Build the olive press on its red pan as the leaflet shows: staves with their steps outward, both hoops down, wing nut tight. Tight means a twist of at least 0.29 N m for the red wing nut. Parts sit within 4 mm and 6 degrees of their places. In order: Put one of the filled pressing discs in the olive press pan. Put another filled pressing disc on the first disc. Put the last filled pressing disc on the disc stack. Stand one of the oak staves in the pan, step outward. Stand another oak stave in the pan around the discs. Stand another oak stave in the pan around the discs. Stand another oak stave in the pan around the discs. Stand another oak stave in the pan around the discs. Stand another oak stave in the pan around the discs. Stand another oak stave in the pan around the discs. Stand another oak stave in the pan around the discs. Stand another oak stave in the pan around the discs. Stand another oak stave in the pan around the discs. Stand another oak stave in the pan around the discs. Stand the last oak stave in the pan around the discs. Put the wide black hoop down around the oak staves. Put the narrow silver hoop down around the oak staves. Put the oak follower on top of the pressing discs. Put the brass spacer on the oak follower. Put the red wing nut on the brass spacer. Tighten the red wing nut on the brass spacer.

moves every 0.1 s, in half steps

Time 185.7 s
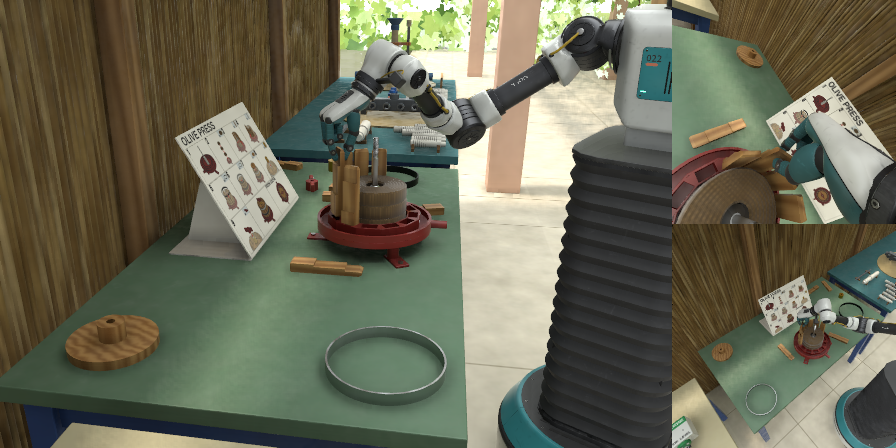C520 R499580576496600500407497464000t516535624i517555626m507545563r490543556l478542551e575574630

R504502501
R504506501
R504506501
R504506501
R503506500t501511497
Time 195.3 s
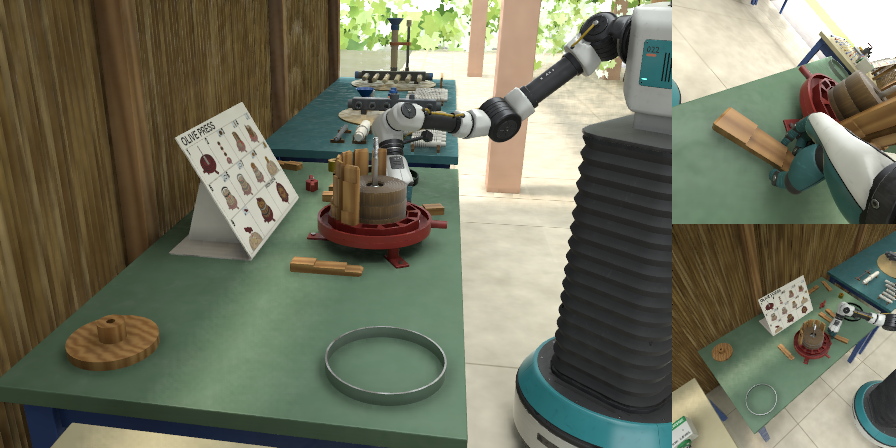C520 R539630628500600500516500401025t515519624i515575626m506544574r490540566l478539559e609580672

R503496500
Rt500505500i500493500
Rt500504500i500493499
Rt500503500i500495499
Rt500505499i500494498m500500497r500500498l501500498
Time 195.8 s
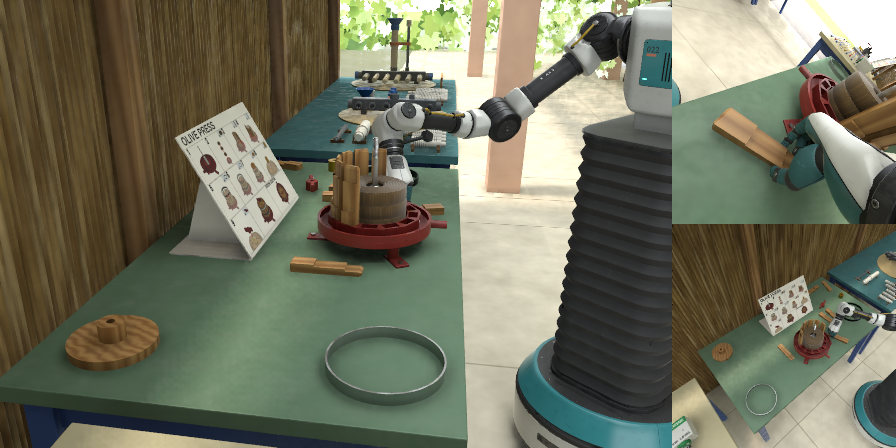C520 R539630628500600500516500401018t515523625i515569626m506544574r490540566l478539559e609580672

Rr500500497
Rm500500497l501500497
Rm500500497r500500497
Rm500500497l500500498
hold
Rm500500498r500501498l500501498
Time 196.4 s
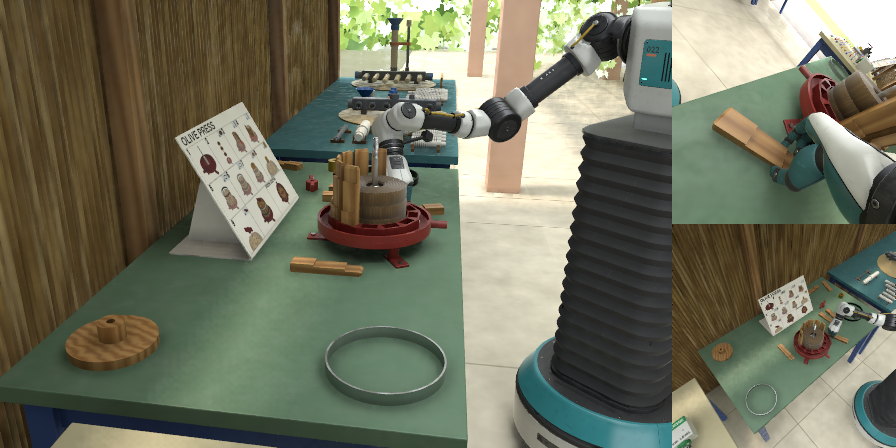C520 R539630628500600500516500401018t515523624i515569625m506544568r490540561l479540555e609580672

R503488500499500504500
R504474501498500512500
R506458502497500519500
R509446502496500523500
R508438499495500527500
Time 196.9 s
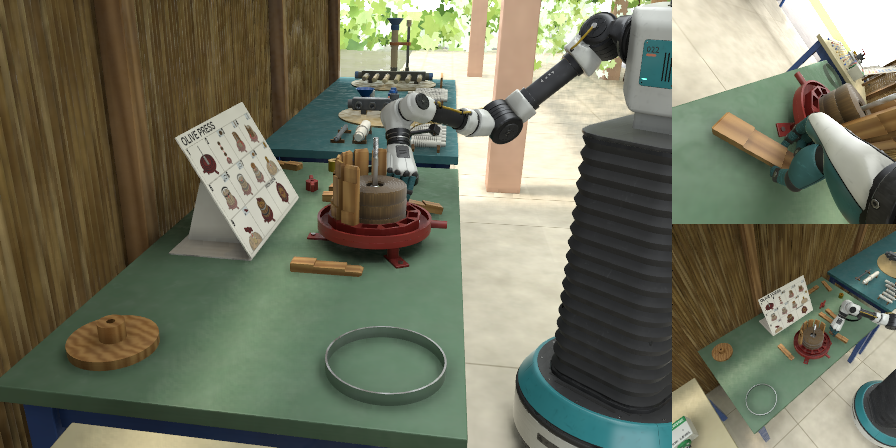C520 R539621628486599498516500401018t515523624i515569625m506544567r490541560l479541554e612583679

R508436499496500530500
R507436501496500530500
R507438501494500529500
R507442501494500529500
R507450501495500527500
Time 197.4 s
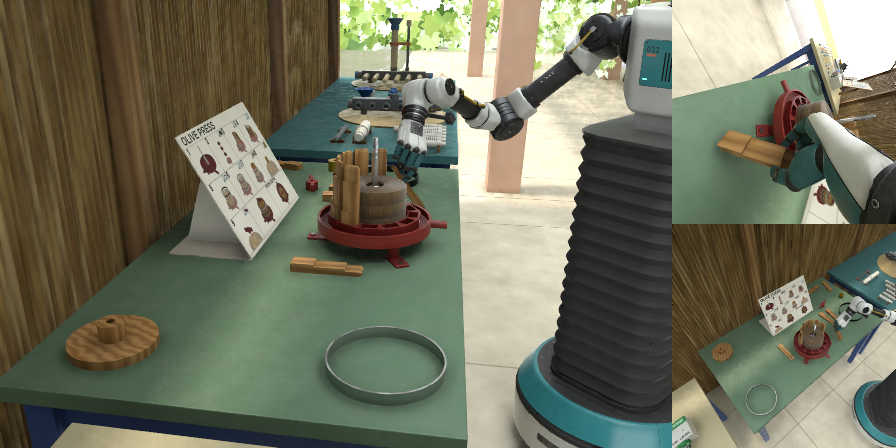C520 R540606628461592494516500401018t515523624i515568625m506544567r490541560l479541554e617584692

R507464501497500526500
R507482498495500527500
R507496498495500527500
R506498499495500525500
R506498499497500519500
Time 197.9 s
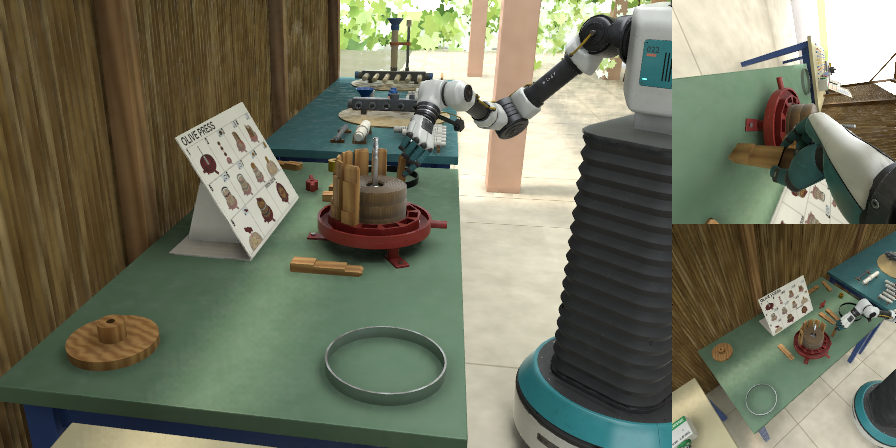C520 R540603628442581491515500401018t515523624i515568625m506544567r490541560l479541554e622585701

R504496501498500512500
R503498500
hold
hold
hold
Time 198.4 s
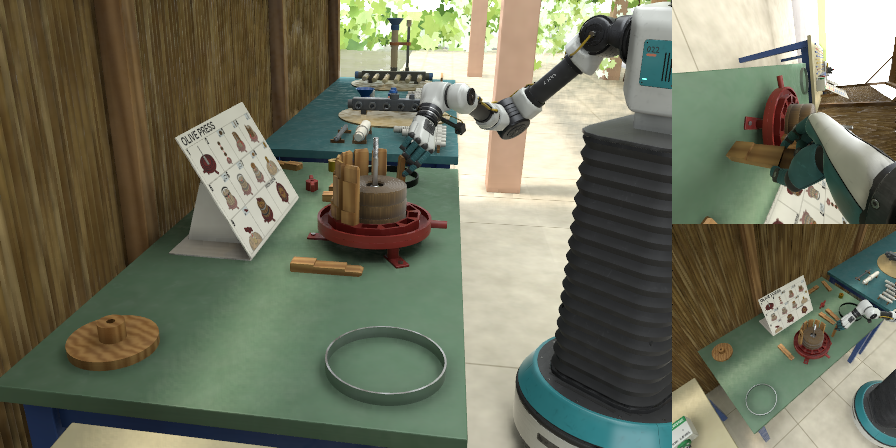C520 R540603628439579491515500401018t515523624i515568625m506544567r490541560l479541554e624586702

R503480500t500508498i502494499
R504462498t500514497i502488498
R504440495500498500500t501520494i503481495m500500499r500501498l500500499
R506428487m500501498l500501498
R513420466500494497500t502521494i503479494m500500497r500501498
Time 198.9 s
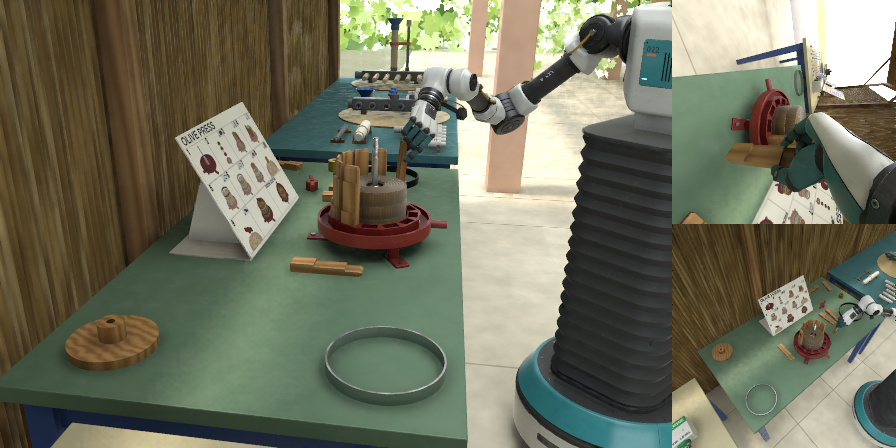C520 R541592626439579490516500401016t515525624i516568626m506544566r490542558l478541553e620582703

R521422444501490496500m500501497r500501498l500501498
R530424421502486494500
R536430405502484491500
R538450396502482491500
R534474400502482491500
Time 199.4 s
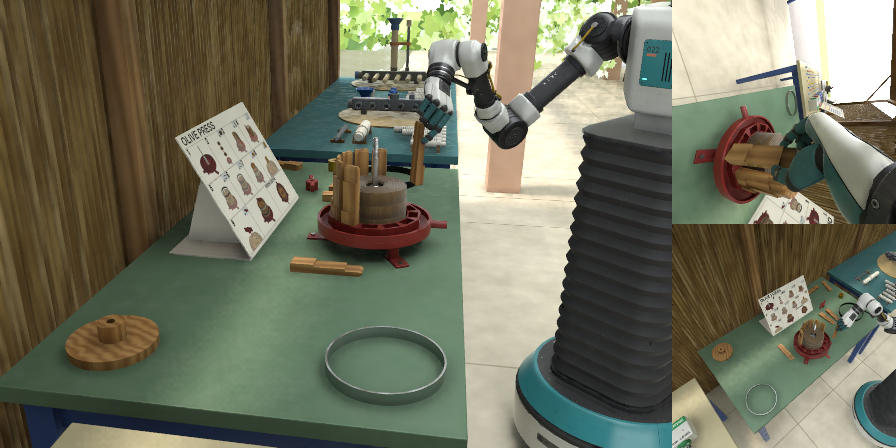C520 R548577604447583483530500404016t515525624i516568626m506545563r490543556l478542551e614585673

R521498419502486494500
R502512442501490496500
R480528462501494498500
R467534475
R467530483
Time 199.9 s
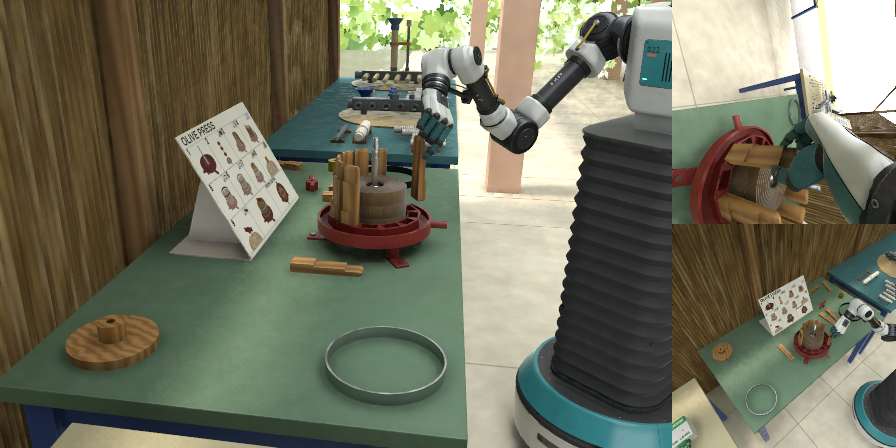C520 R545583592450585481536500407016t515525624i516568626m506545563r490543556l478542551e615585654

R475516489
R487504494
R494498498
R498496499t503520495r499501499
hold
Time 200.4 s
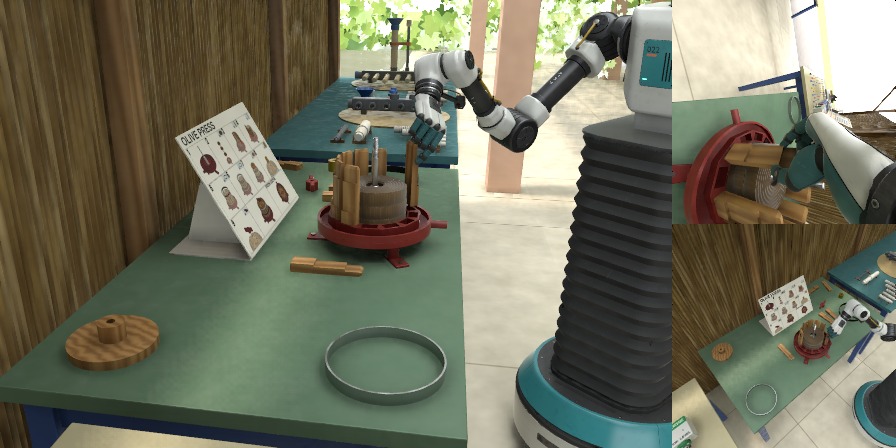C520 R541585591450584481536500407017t515525624i516568626m506545563r490543556l478542551e614583653

hold
hold
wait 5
R501496498497500500500
R498496499494500501500
R497496500492500501500
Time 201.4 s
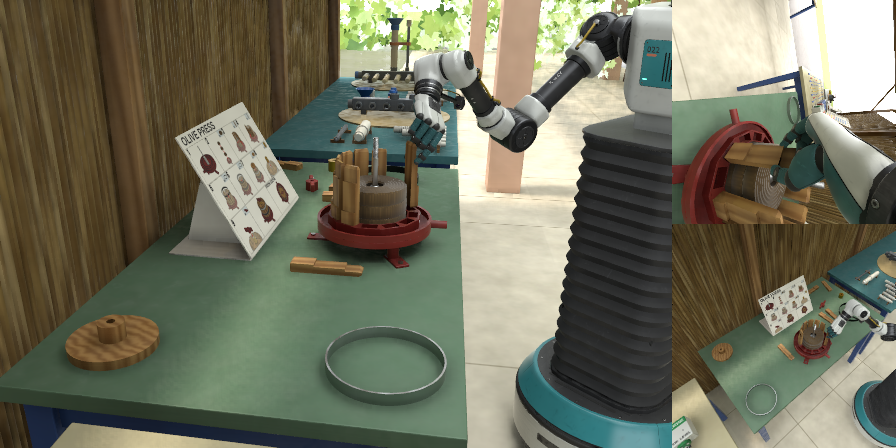C520 R541585591450584479536498407017t515525624i516568626m506545563r489543556l478542551e614583654

R497496500
hold
R503496500499500502500t503521494
hold
R503496500
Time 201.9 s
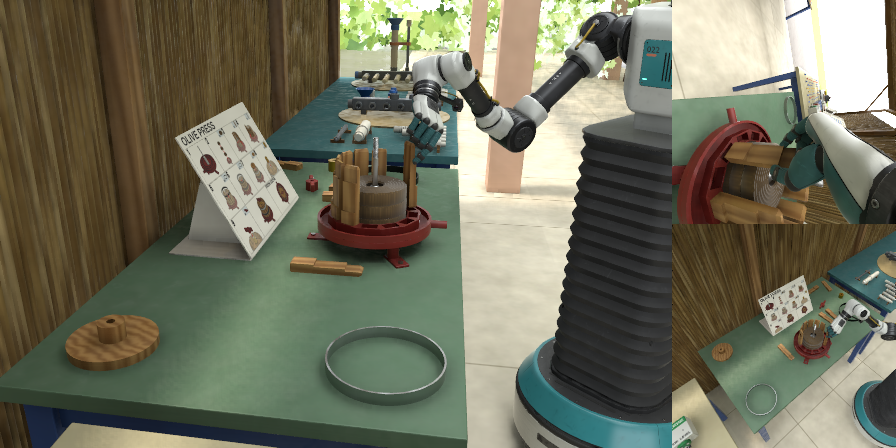C520 R540585591449583477536496407017t516525624i516568626m506545563r489543556l478542551e614584655

hold
hold
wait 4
R503498500
R503500500502500501500
R504504501
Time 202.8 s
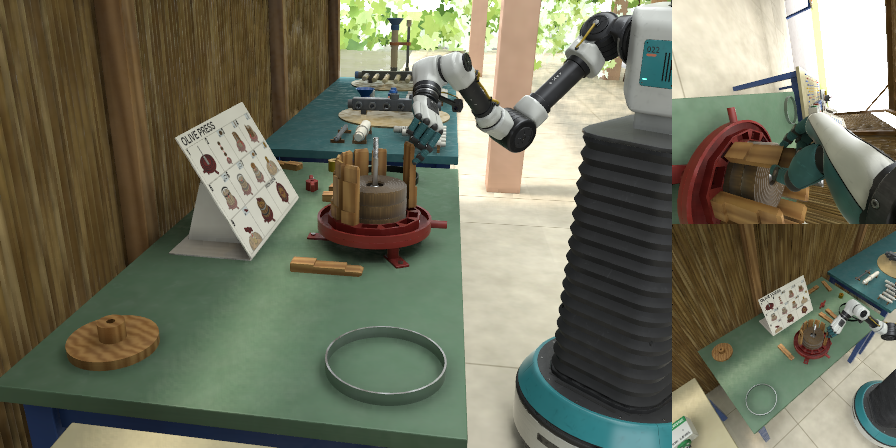C520 R540585591449583477536496407017t516525624i516568626m506545563r489543556l478542551e614584655

R504506501500498503500
R503506500
R503506500
R503508500
R503508500
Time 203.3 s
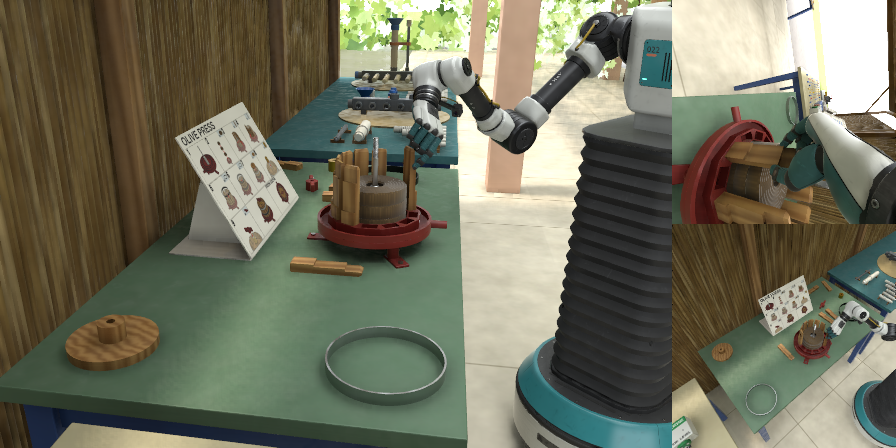C520 R540588591448583477537497407017t516525624i516568626m506545563r489543556l478542551e615585656

R503506500
R503506500
R503508500
R503508500
R503508500
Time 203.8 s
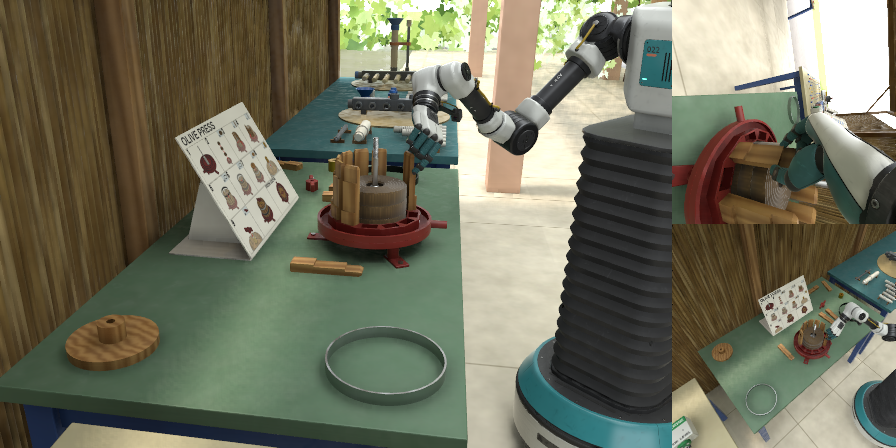C520 R540591591449582477537497407017t516525624i516568626m506545563r489543556l478542551e616586656

R503506500
R504504498
hold
hold
hold
Rt501512497i500489497
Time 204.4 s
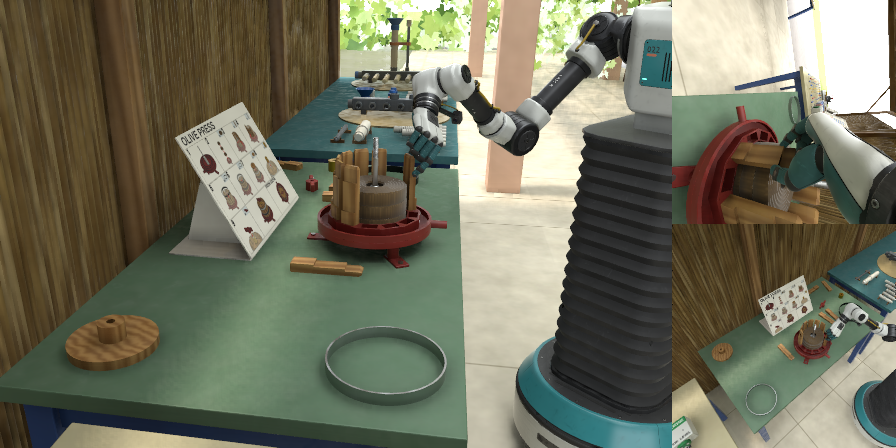C520 R540592591448582477537497407017t516525624i516568626m506545563r489543556l478542551e616586656

Rt500501500i500499500
R503498500t500498500i500502500
Rt501496500i501504500
Rt501493500i501508500m500499502r500499502l500499501
Rt500494500i500507500m500499506r500498503l501498503
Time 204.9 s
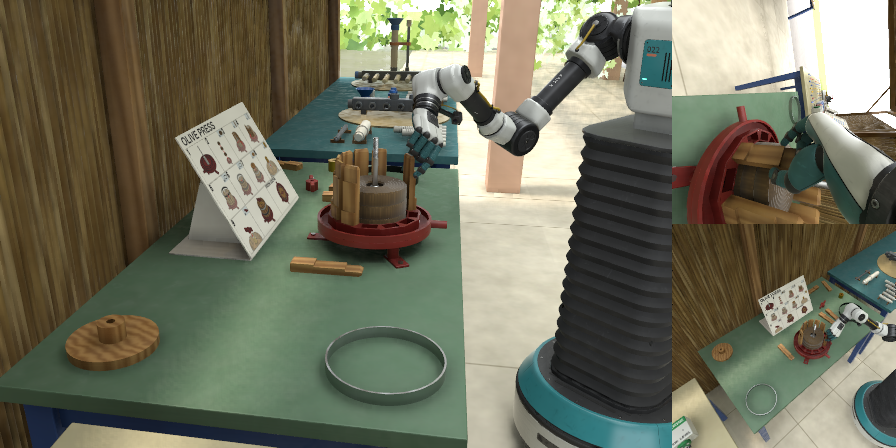C520 R540592591449583477537497407026t516519624i516575626m506544564r490543557l478541552e616586656

Rt499497500i499504500r500498506l501498506
Ri499500500m500500506r500499504l500500504
R504486501m500500505l500500502
R506468502m500500504r500500502l500500502
R507446504500502500500m500500503
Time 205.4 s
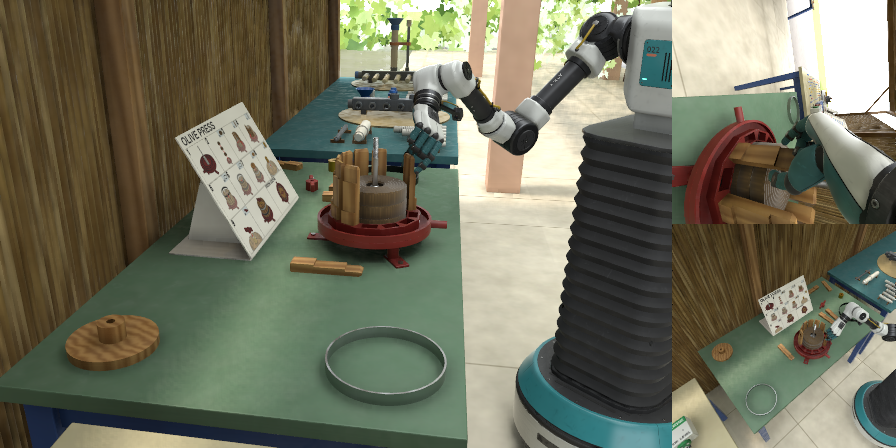C520 R541589591448582477536496407028t515517624i515576626m506544573r490541563l478540557e616586656

R509428505r500500502
R502430510503508497500t500501500i500499499r500500502l501500501
R489446522502518494500
R473468535503532490500r500500502
R458478551503546487500l500499501
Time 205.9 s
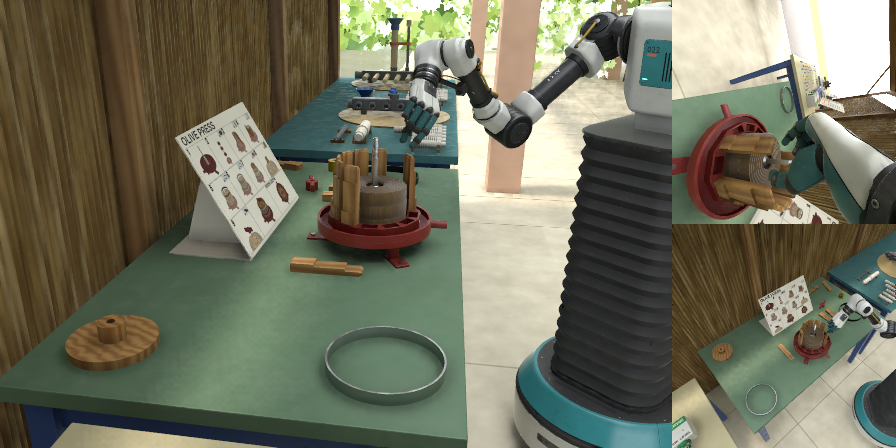C520 R537576597450586487520497402027t515518624i515575625m506544574r490541565l479540559e611581656

R447480560504556483500r500499501
R442480566503562481500
R439480569500564482500
R437480570497564482500
R435482571495564481500
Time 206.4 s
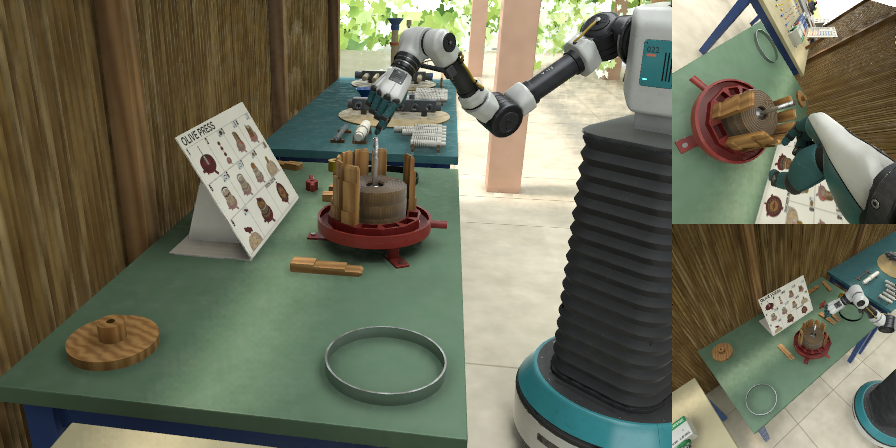C520 R522573615465593510466497406027t515518624i515575625m506544574r490540566l478539559e605574658

R436484574494564482500
R438488574493564484500
R437490575490564484500
R438492574487564487500
R437492575486562488500
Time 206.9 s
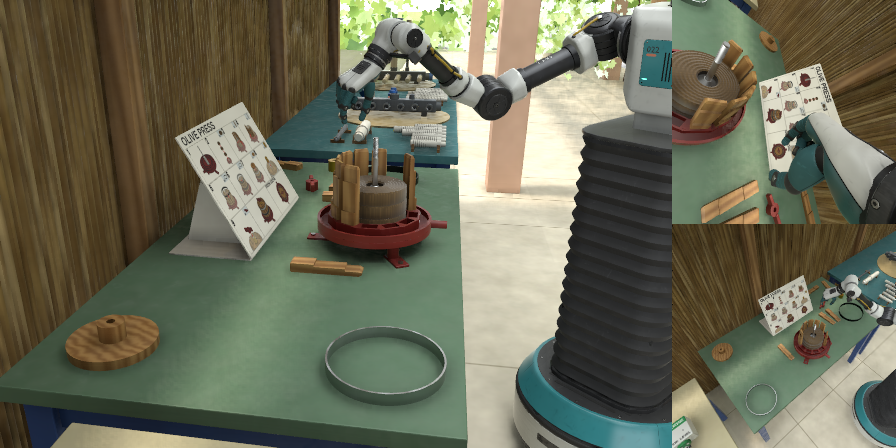C520 R506571635488598514421499439027t515518624i515575625m506544574r490540566l478539559e598563660

R437494575485562490500
R439494576484564492500
R445496572484560494500
R452496564485552496500
R465496549488540498500
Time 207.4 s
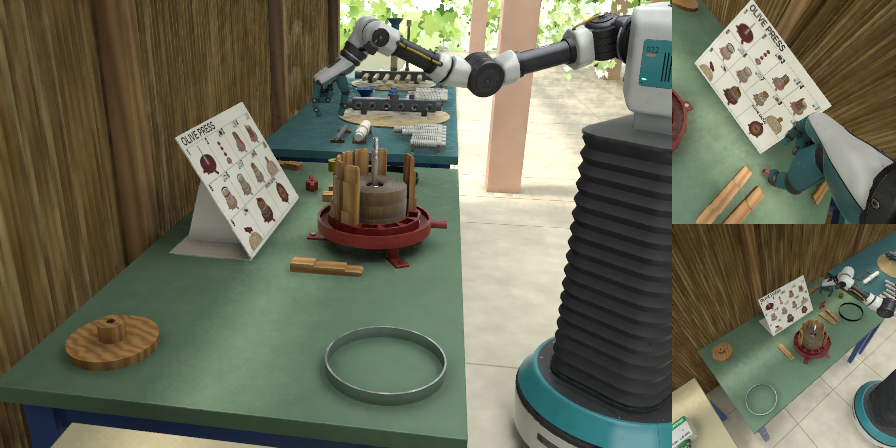C520 R492571652500600503401501484027t515518624i515575625m506544574r490540566l478539559e592548660

R477496530493526499500
R489496517497514500500
R498496506499506502500
hold
hold
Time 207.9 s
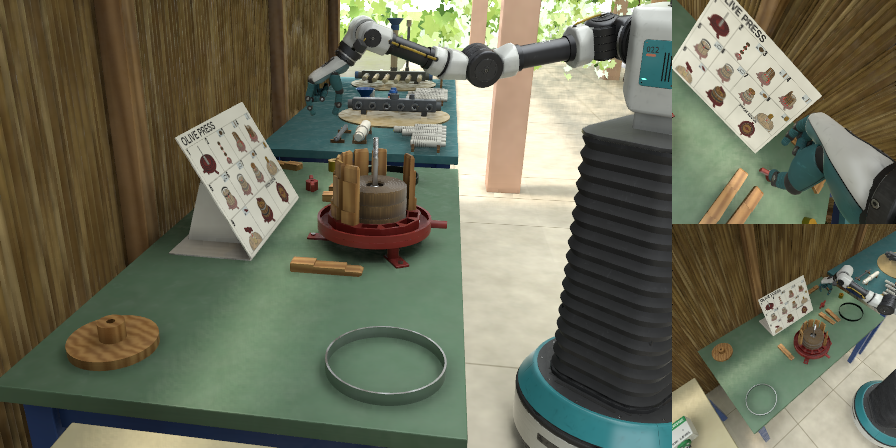C520 R489571655500600500400500494027t515518624i515575625m506544574r490540566l478539559e591542660

hold
hold
hold
R507496501
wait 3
B501499499
